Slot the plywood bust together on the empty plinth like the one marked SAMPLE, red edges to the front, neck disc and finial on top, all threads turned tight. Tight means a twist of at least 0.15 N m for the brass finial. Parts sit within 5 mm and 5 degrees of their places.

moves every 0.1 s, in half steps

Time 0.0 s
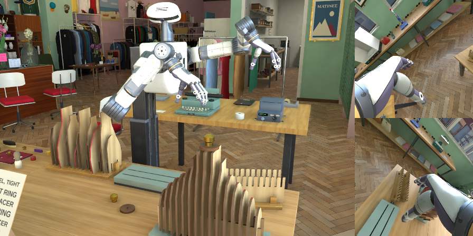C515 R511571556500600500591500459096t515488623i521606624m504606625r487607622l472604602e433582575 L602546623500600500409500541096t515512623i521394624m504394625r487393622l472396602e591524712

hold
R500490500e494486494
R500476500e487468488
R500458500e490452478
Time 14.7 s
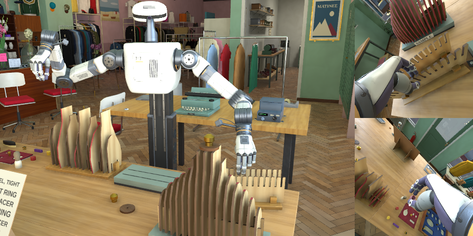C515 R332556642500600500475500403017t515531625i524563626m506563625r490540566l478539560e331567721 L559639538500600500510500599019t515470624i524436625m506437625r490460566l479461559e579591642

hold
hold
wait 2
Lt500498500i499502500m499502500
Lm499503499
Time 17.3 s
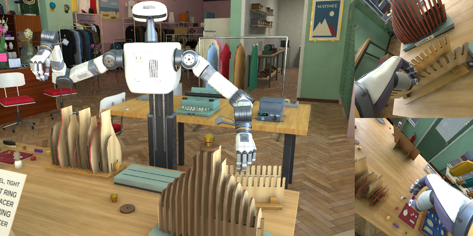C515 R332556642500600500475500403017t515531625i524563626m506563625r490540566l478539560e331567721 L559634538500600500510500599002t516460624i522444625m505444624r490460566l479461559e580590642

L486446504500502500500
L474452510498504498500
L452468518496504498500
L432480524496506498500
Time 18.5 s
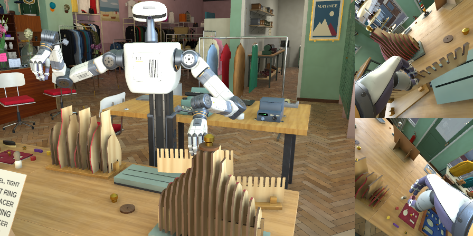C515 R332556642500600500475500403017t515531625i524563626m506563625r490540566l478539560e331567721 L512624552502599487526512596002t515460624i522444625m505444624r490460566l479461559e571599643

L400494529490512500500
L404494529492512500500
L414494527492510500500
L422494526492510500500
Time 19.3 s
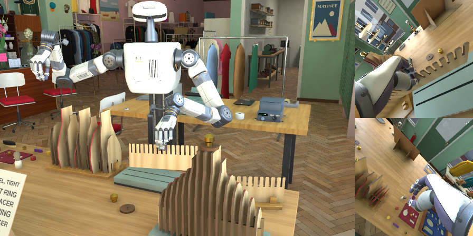C515 R332556642500600500475500403017t515531625i524563626m506563625r490540566l478539560e331567721 L479622562500597476538522590002t515460624i522444625m505444624r490460566l479461559e554610640

L450510522496506500500
L464516516
L480520510498502502500
L490518504
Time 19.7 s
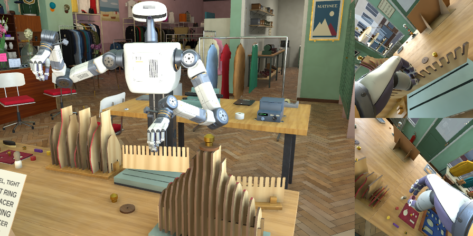C515 R332556642500600500475500403017t515531625i524563626m506563625r490540566l478539560e331567721 L473625565499597474540524588002t515460624i522444625m505444624r490460566l479461559e548613641

L498510502
hold
hold
hold
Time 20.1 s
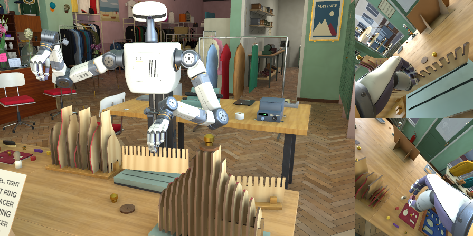C515 R332556642500600500475500403017t515531625i524563626m506563625r490540566l478539560e331567721 L472626565499597474540524588002t515460624i522444625m505444624r490460566l479461559e548613642

hold
L500502498
L500506496500500498500
L500510494
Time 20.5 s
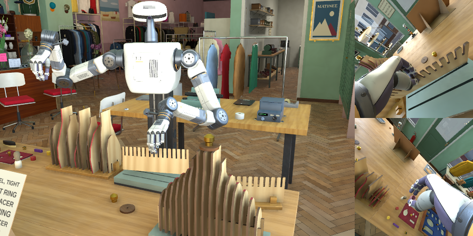C515 R332556642500600500475500403017t515531625i524563626m506563625r490540566l478539560e331567721 L472627565500597474540524588002t515460624i522444625m505444624r490460566l479461559e548613642

L498510494
L498510496
L500510496500498500500
L500510496
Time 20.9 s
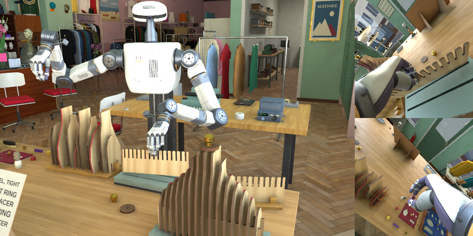C515 R332556642500600500475500403017t515531625i524563626m506563625r490540566l478539560e331567721 L472629564500597474540524589002t515460624i522444625m505444624r490460566l479461559e548614642

L500512498
L500512502
L502510504
L502506506
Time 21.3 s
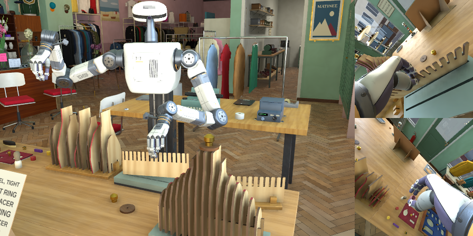C515 R332556642500600500475500403017t515531625i524563626m506563625r490540566l478539560e331567721 L473631564500597474540524589002t515460624i522444625m505444624r490460566l479461559e548614643

L502504506
L502504504
L502504502502500498500
L500502498504500496500
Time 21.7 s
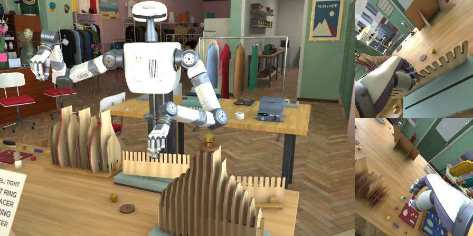C515 R332556642500600500475500403017t515531625i524563626m506563625r490540566l478539560e331567721 L473632565501597475540523589002t515460624i522444625m505444624r490460566l479461559e548614644

L496500494508500496500
L492502490512500496500
L492502488512500494500
L494502486512500494500
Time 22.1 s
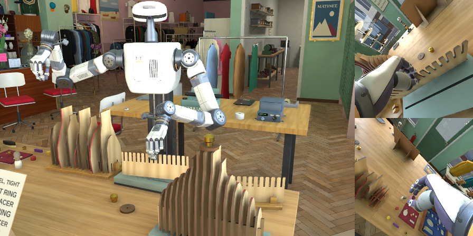C515 R332556642500600500475500403017t515531625i524563626m506563625r490540566l478539560e331567721 L472633563504598482540514590002t515460624i522444625m505444624r490460566l479461559e545614640

L494500488512500494500
L494500488512500494500
L494500488512500494500
L494504486512500494500
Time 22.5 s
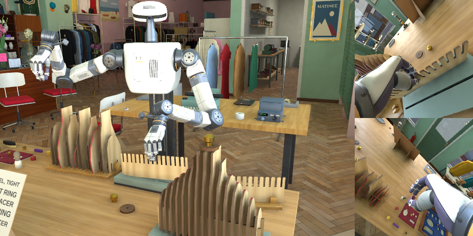C515 R332556642500600500475500403017t515531625i524563626m506563625r490540566l478539560e331567721 L471633561508599491541505591002t515460624i522444625m505444624r490460566l479461559e541612634

L494504488510500496500
L492502492508500498500
L492504498506500500500
L496506500504500504500
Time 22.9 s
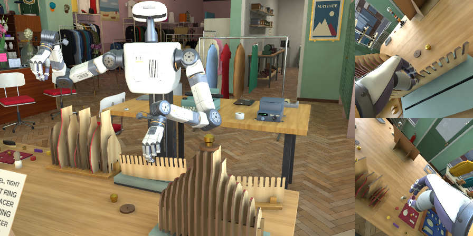C515 R332556642500600500475500403017t515531625i524563626m506563625r490540566l478539560e331567721 L469634559509599496541500591002t515460624i522444625m505444624r490460566l479461559e538612631

L500510500502500506500
L504512498502500506500
L506510498502500506500
L506510498502500506500
